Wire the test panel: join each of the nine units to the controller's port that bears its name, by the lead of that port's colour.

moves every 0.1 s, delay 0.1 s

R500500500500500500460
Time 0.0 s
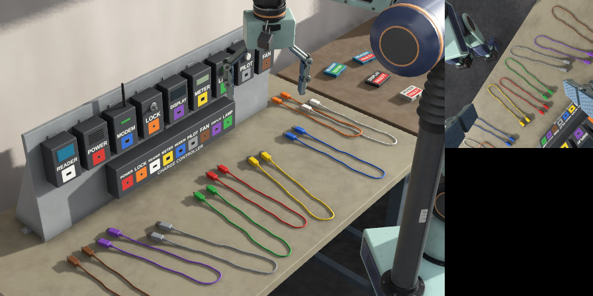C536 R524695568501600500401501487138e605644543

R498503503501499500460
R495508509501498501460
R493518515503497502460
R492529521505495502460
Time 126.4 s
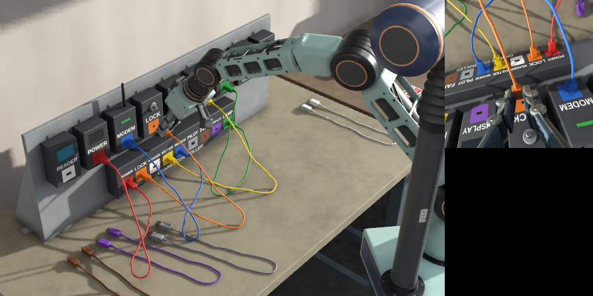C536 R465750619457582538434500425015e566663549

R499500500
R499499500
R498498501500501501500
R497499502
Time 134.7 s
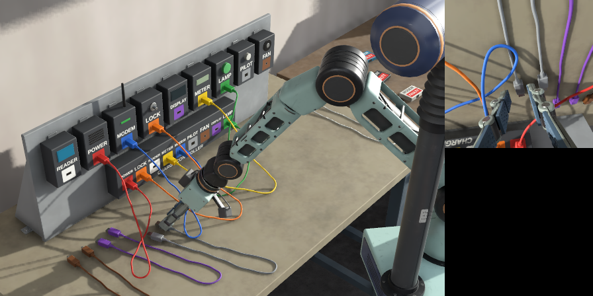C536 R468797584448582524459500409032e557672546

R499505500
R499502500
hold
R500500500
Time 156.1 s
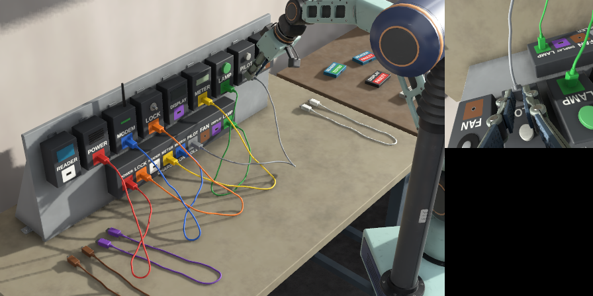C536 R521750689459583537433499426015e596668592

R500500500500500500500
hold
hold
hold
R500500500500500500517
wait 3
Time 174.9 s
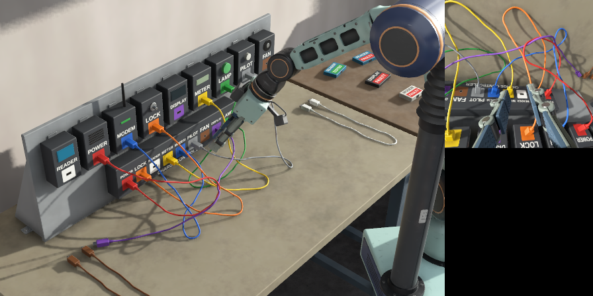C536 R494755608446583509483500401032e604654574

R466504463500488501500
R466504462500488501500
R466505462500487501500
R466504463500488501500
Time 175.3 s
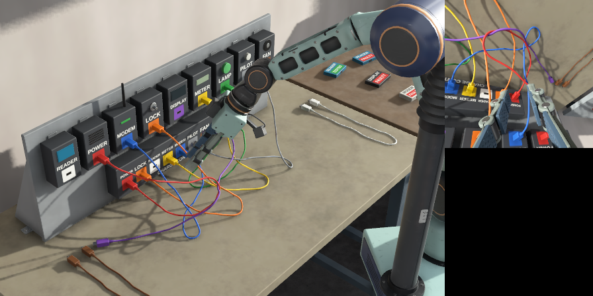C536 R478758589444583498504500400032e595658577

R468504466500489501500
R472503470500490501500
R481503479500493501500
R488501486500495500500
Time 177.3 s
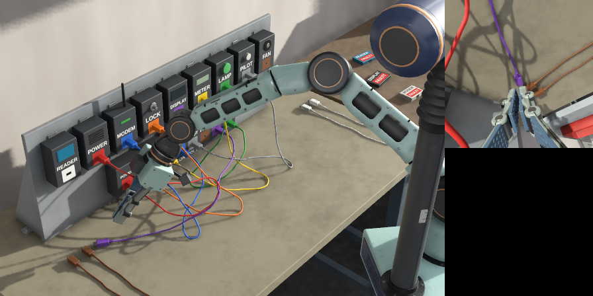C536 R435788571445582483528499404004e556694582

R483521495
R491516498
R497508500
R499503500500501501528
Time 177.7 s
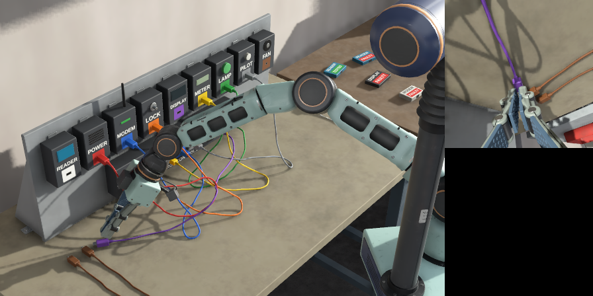C536 R431794570445582484528500404004e551701580

hold
R500499500500500500500
R500500500
hold
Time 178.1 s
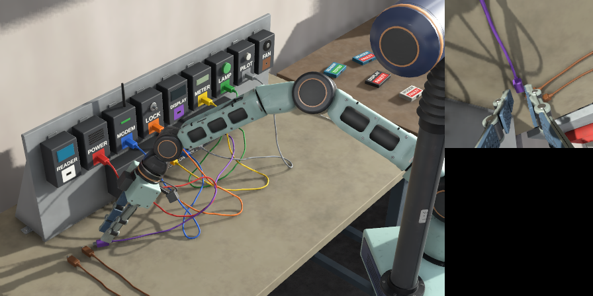C536 R431794570444582484528500404032e551701580

R500500500
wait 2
R498505499500499500500
R496510499500498499500
R495512499
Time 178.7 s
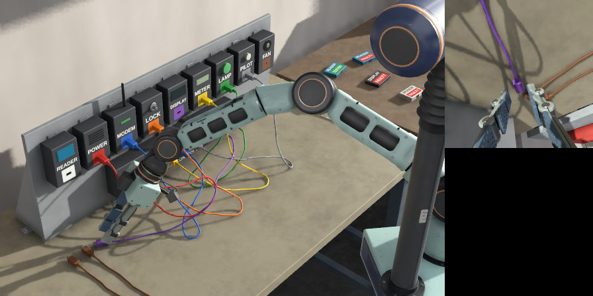C536 R431795570445582484529500404032e550703580

R496510499
R498506499
hold
R500500500
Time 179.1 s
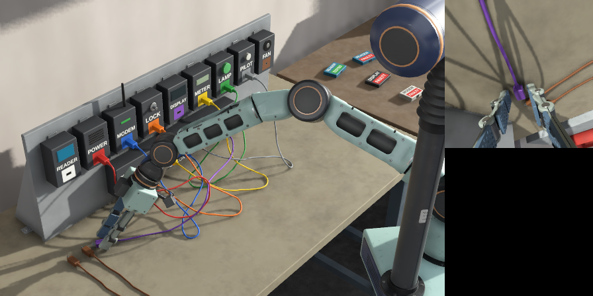C536 R430799570445582483529500404032e549706580

R500500500500500500468
hold
hold
hold
hold
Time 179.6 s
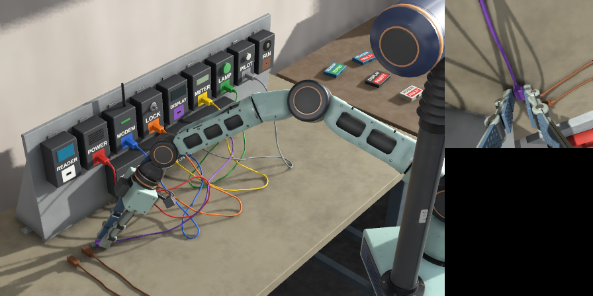C536 R430798570445582483529500404015e549706580

hold
hold
hold
R503490501
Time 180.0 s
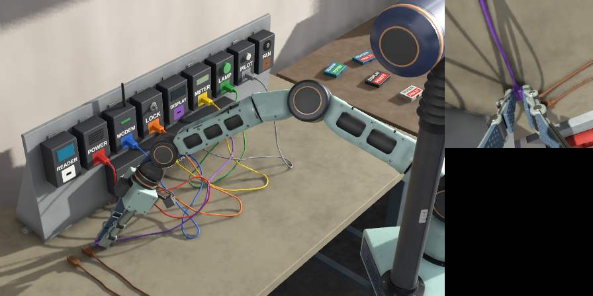C536 R430798570445582483529500404015e549706580

R508479502
R518469505500503500500
R527464508499506500500
R534462510499508500500
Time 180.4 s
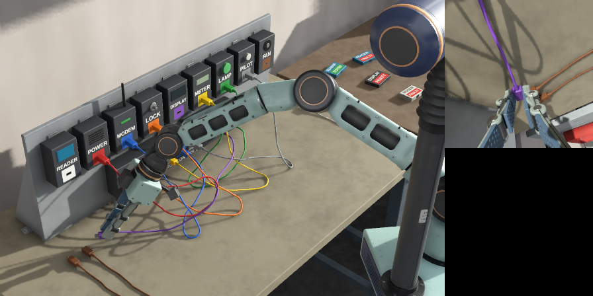C536 R437786572444581486525500403015e556692581

R537464511500509499500
R539465511500509499500
R538465511500509499500
R538464511500510499500
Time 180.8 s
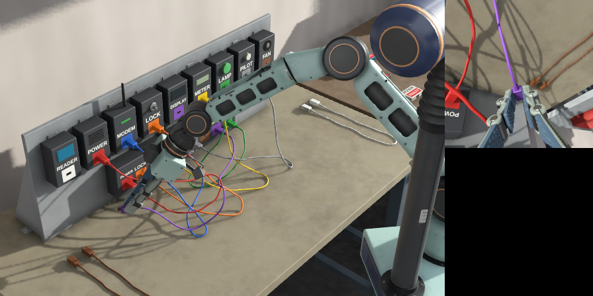C536 R451772577442581493513500401015e571671577

R538465511499510499500
R538465512499510499500
R538465513500510499500
R534470518500511499500
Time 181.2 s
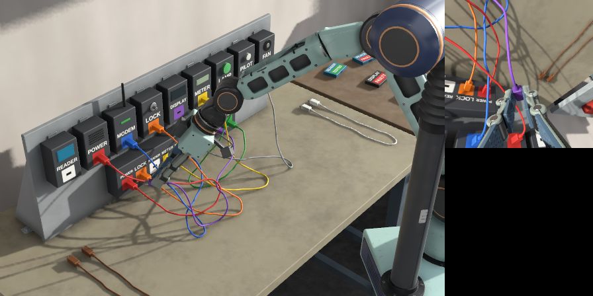C536 R468757582442581501497500400015e588657569

R530475526500513499500
R524483535500515499500
R520488542500518500500
R517491545500519500500
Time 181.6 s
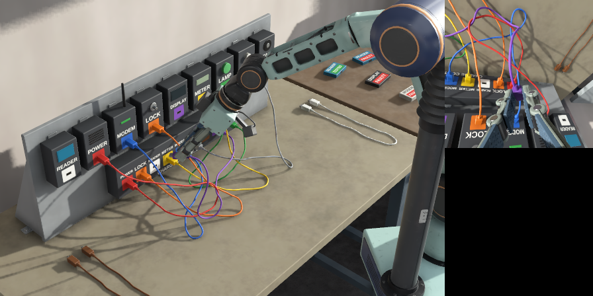C536 R480747595444582514476500403015e596651562

R516493547500519500500
R516493547500518500500
R515494545500518500500
R509499541501516500500
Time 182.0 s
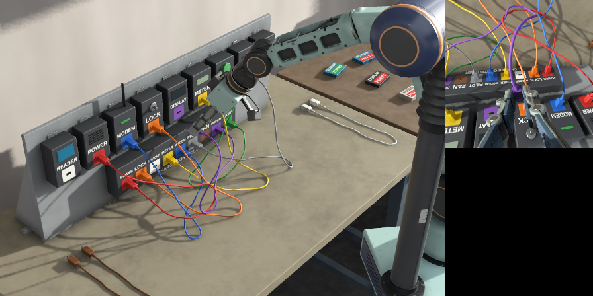C536 R487744616450582528450499414015e595651561

R501505535501513500500
R491513529500510500500
R482517523500507500500
R481515518
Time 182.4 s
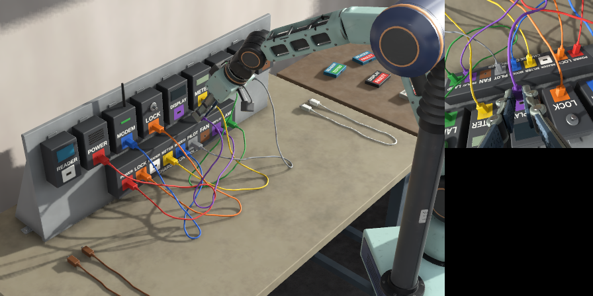C536 R486747630456582537435499424015e585657566

R485508513
R493502507501500501500
R498501502
hold
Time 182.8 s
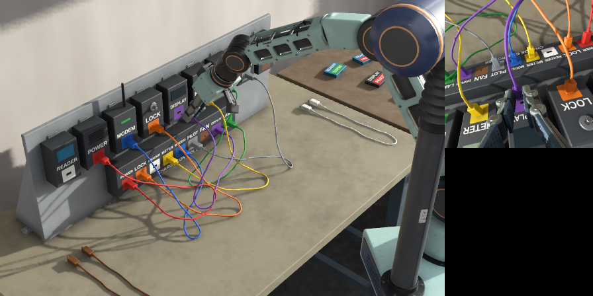C536 R480751635457582538433500425015e582660568

hold
hold
R499499499500500499500
R498499500
R497500502
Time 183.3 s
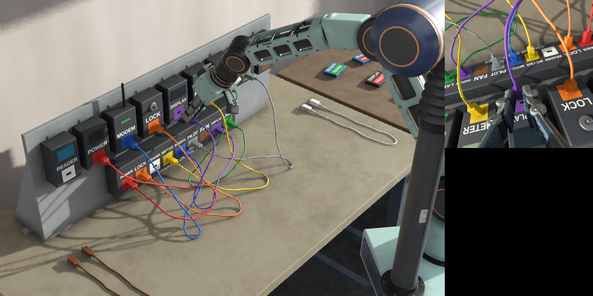C536 R480750635457582538433500425015e581660568

R496501504
R495500504
R495500504
R496500503
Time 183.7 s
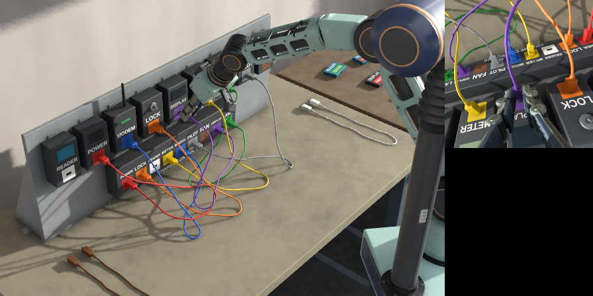C536 R478750637458582538433500425015e580661570

R496500504
R494500506
R493500506
R492500507
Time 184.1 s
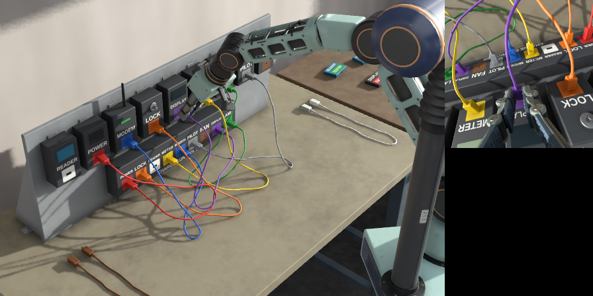C536 R477750637458583538433500426015e578663571

R491501508
R490501510
R490501509
R489500510
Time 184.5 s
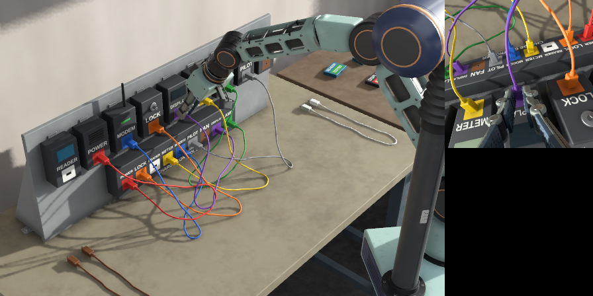C536 R476750638459583537433500426015e577664572

R487501512
R486501513
R484501515502500503500
R497504503500500500500
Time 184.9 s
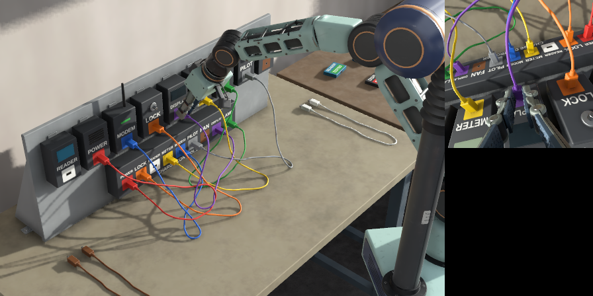C536 R476750638460584537433501426015e576665573

hold
R497504503500500500500
hold
hold
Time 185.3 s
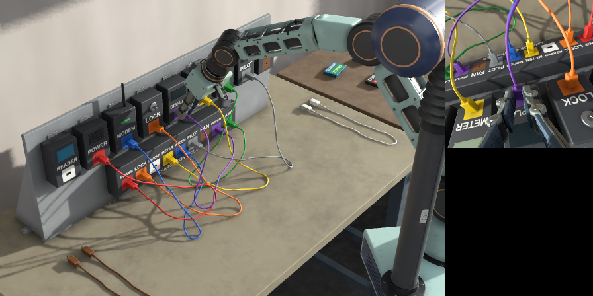C536 R476750638460584537433501426015e577664572

hold
R497504503
R499504501
R501504499
hold
R501504499
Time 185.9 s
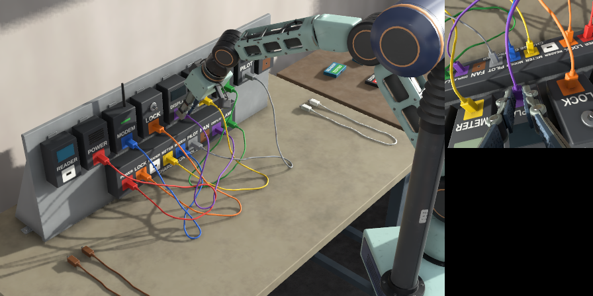C536 R476750638460584537433500426015e578663572

hold
hold
R500500500500500500500
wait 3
R500500500500500500517
hold
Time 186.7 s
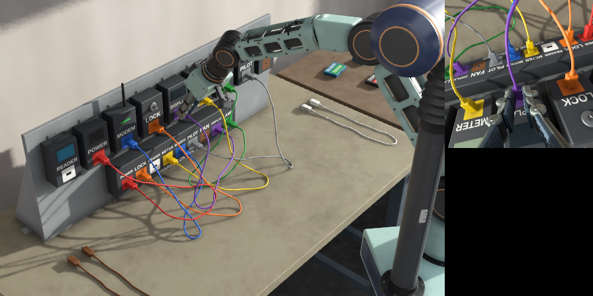C536 R476750638460584537433500426019e578663571

hold
hold
hold
hold
R502498498
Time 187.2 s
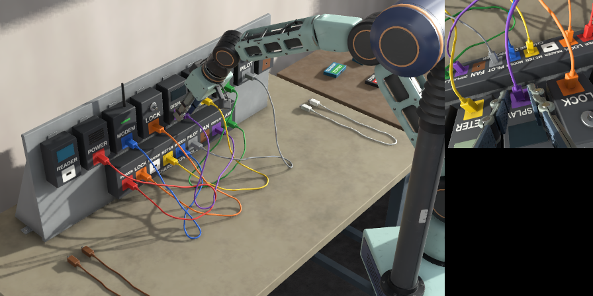C536 R476750638460584537433500426032e578663571

R507493493499500499500
R512485489
R518479486
R523481489
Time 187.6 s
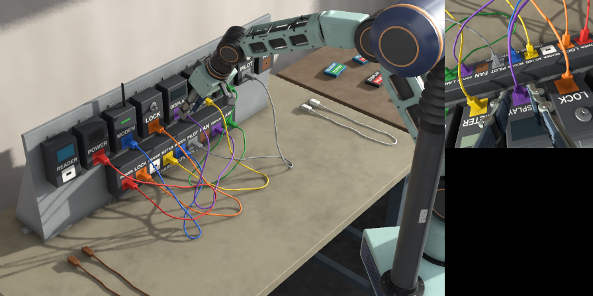C536 R483743633460584537433500426032e583658568

R527491500500499500500
R531501514
R536508524
R539510528
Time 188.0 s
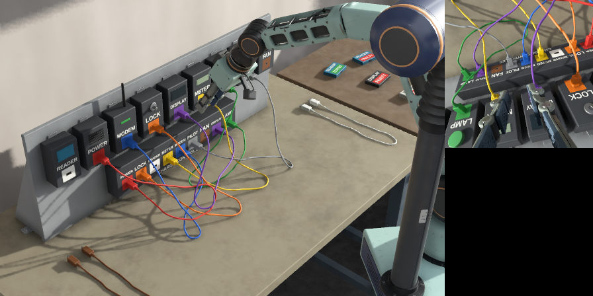C536 R495743639460584537433500425032e592654567

R541511529500499500500
R542511530
R541511529
R540512529
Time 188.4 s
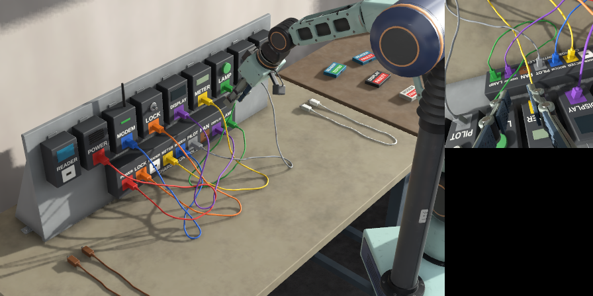C536 R515749653459584536434500425032e601653572

R541512529500499500500
R542511530
R542511530
R541512529
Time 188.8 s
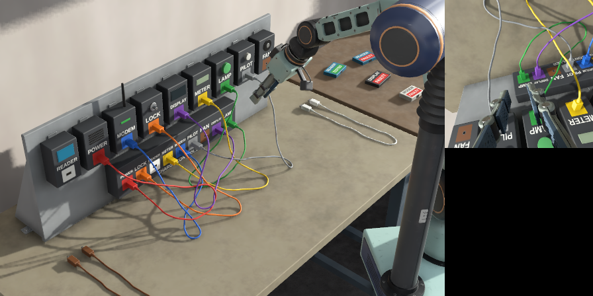C536 R531753665458584536435500424032e610655580

R540512529501499500500
R541512529
R542511530
R541511529
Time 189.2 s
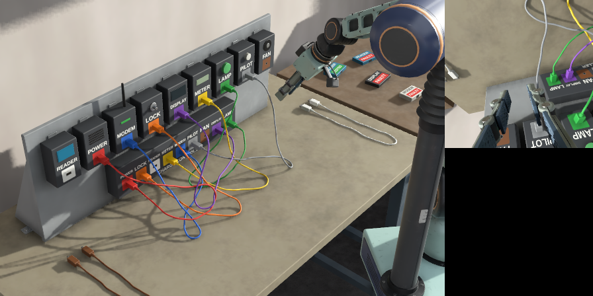C536 R551759680458583536436500423032e621659587

R541512529
R541511530500499500500
R541511529
R542511530
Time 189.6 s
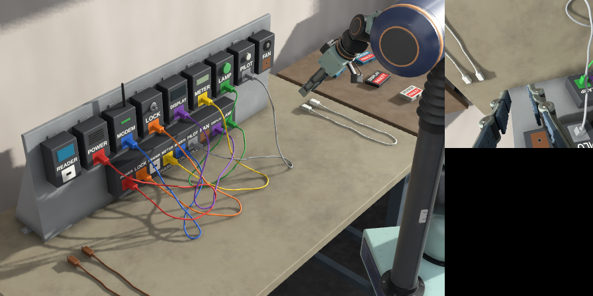C536 R569764693457583535437500423032e631666596

R541511529
R537514529
R528518530501499500500
R513524531
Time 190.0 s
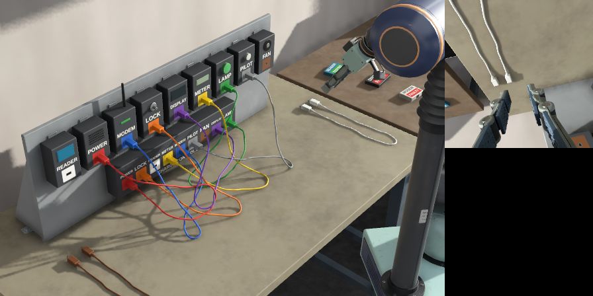C536 R582769705456583535438500422032e639676604

R495530530
R481533528
R474532525
R475528520501500500500
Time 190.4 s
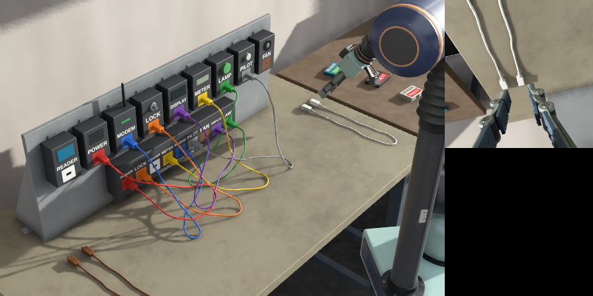C536 R576783717456583534438500422032e633692615

R480520514
R488512509
R494505504
hold
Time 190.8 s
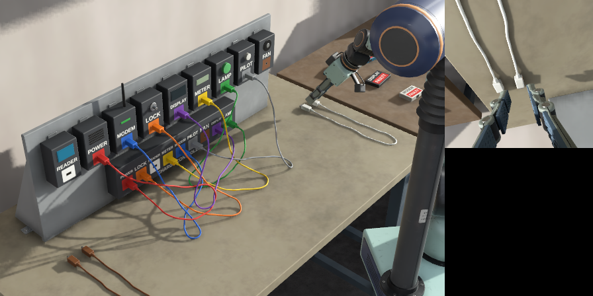C536 R570789721456583535438500421032e628700619

hold
hold
R497505502500502501500
R494511504501503502500
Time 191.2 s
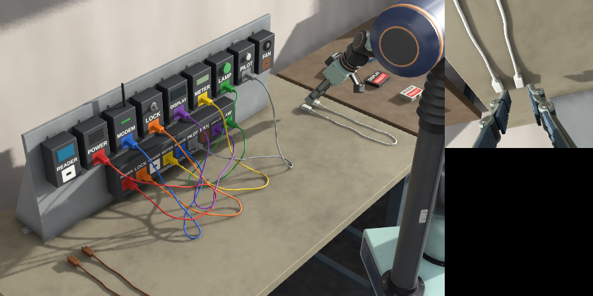C536 R570791722456582536437500423032e628700619

R493516505501503501500
R494516504
R495514503500501500500
R497513502
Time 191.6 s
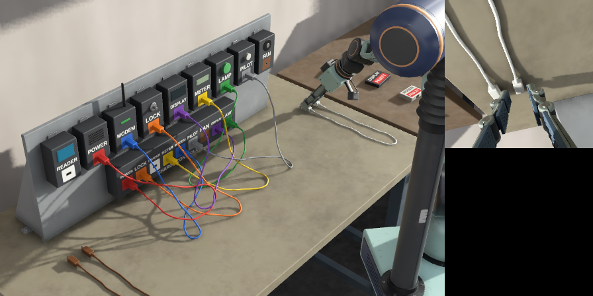C536 R567797723456582537435500424032e626704621

R499507502
hold
hold
R500500499500500500468
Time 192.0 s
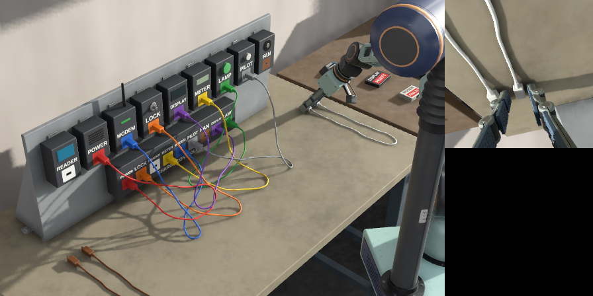C536 R567799724456582538435500424032e625706622

hold
hold
hold
R500500501
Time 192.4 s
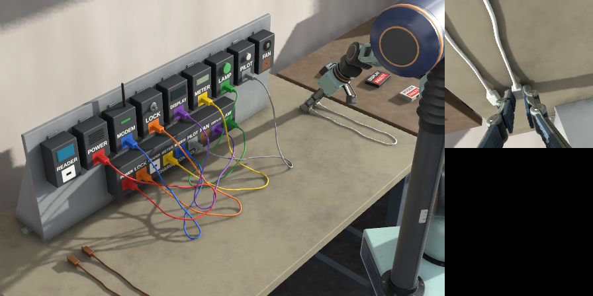C536 R567798724456582538435500424015e625706621

hold
R500500500
hold
hold
R502490498
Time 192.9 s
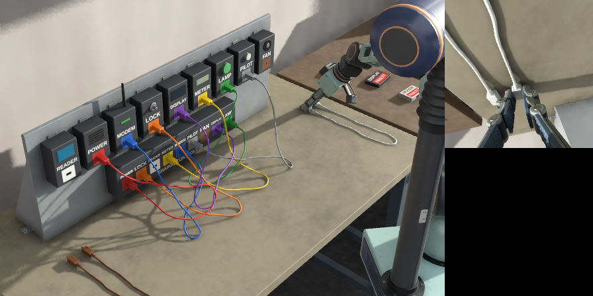C536 R567798724456582538435500424015e625706622

R506480494
R514470488
R520465482
R524463477
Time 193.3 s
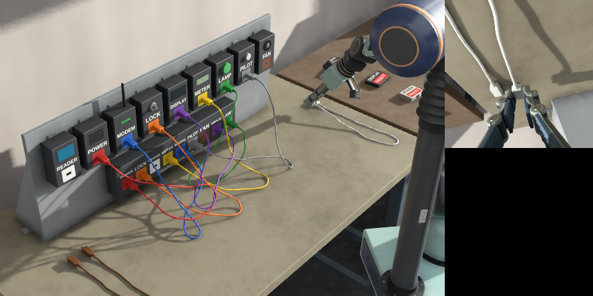C536 R573787719457582538434500425015e631694616

R526464474
R520467470
R510471466
R493478462
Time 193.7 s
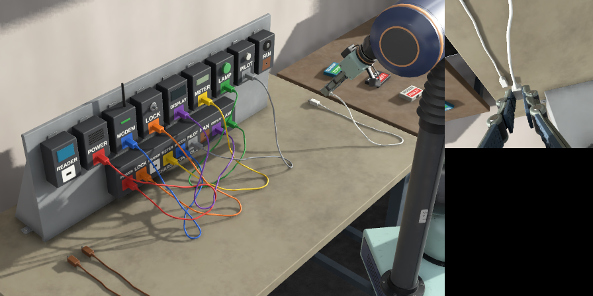C536 R581773708456581538434500425015e639677605

R478484459
R468489460
R465492461
R465493461
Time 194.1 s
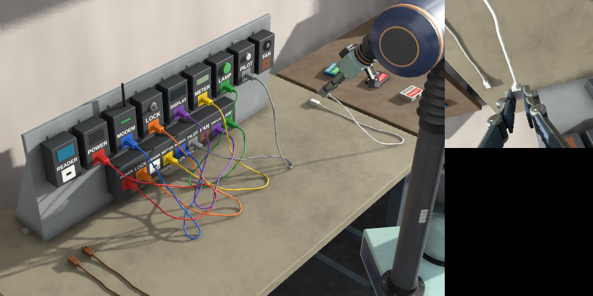C536 R570766688457582538434500424015e634665594

R465493462
R464493461
R465493461
R465492461
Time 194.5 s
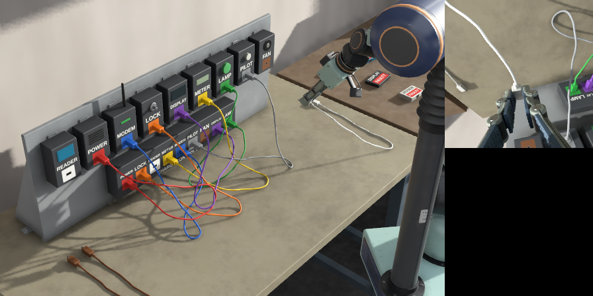C536 R557764673457582538434500424015e625657584

R465492461499500501500
R465493462
R465493461
R466493462
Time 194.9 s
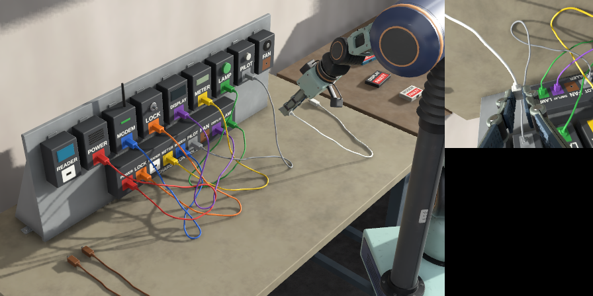C536 R542761656456582538434499425015e616651573

R465493462
R464493461
R465492461
R466492461
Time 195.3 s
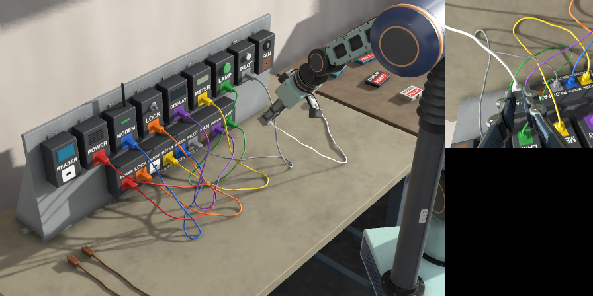C536 R525757637457582538434500425015e607648561

R464492460
R464493461500501500500
R464493460
R464492459
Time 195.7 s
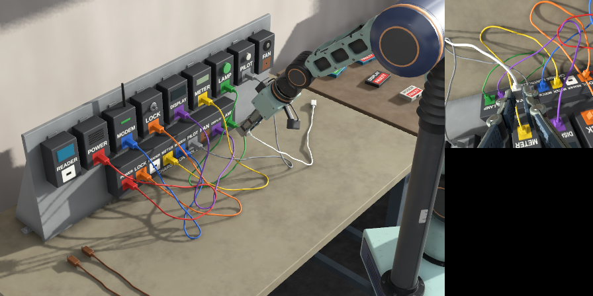C536 R510754619457582538433500425015e601647552

R465493460
R465493461499500501500
R465494461
R464496464
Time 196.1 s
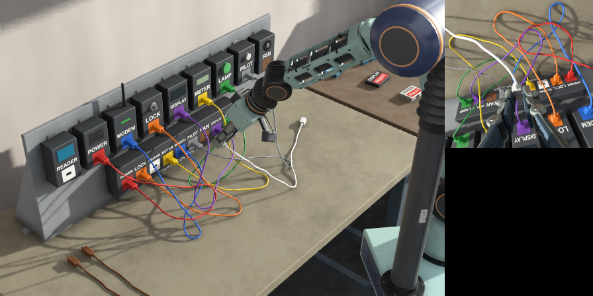C536 R497751604457582538433500426015e595648546

R462501470
R463512487
R465523503
R468530517
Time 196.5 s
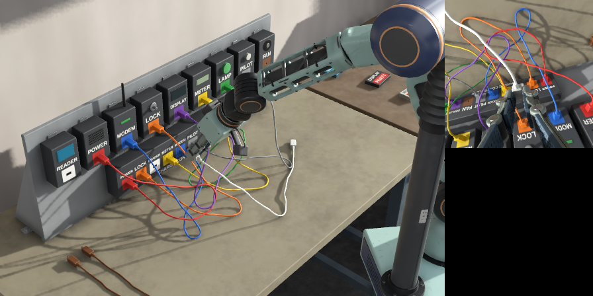C536 R481754594458582538433500426015e582653546

R471533525
R472535528
R474534527
R482527525
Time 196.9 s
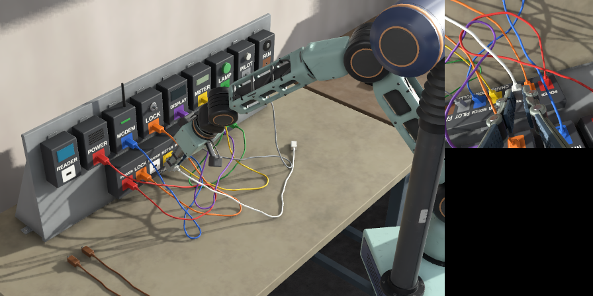C536 R467770605458582538433500426015e566665553

R491520523
R501514522
R507512521
R504513515
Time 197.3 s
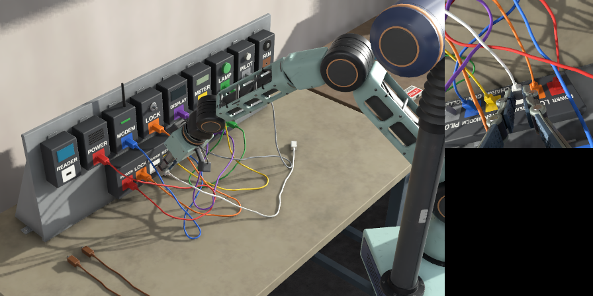C536 R465777614457582538433499425015e562670560

R498515510
R497509504
R500503501
hold
